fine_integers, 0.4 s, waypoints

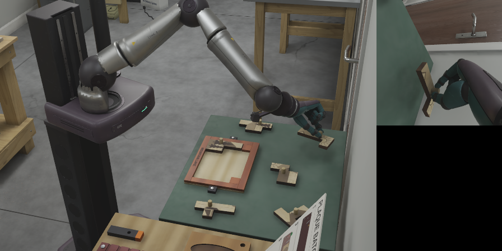R 669 314 73, 66 14 -74, -16 99 5, 1, tips 15 34 124, 16 56 126, 7 44 66, -10 41 59, -21 40 53. Base. Camera 1142 -951 982, -51 66 -55, 81 59 -5
66873,31403,7302,-1704,24043,1345,149,1507,3397,12437,1594,5645,12577,664,4447,6589,-1034,4138,5921,-2148,4019,5330,0,0,0

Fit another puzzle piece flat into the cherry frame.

61089,23236,8245,3996,23713,-777,0,1511,4024,12276,1694,5029,12339,662,4451,6582,-1053,4155,5900,-2110,4018,5321,-3,-3,0
